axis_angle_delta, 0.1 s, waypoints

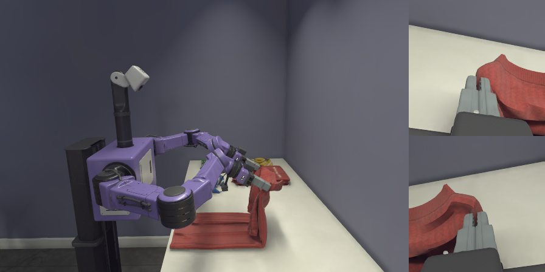R 602 -98 1052, 86 0 -50, 0 -100 0, 4. L 602 124 1052, 87 0 -50, 0 -100 0, 4. Base. Camera 404 -1053 1456, -3 98 -21, 100 2 -3

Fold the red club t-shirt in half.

right position: 3.0 0.0 0.1; rotation: 0.24 -0.95 0.19 0.1; gripper: 0.2
left position: 3.0 0.0 0.1; rotation: 0.31 0.95 0.05 0.4; gripper: 0.3
base: -2.2 0.0 0.0
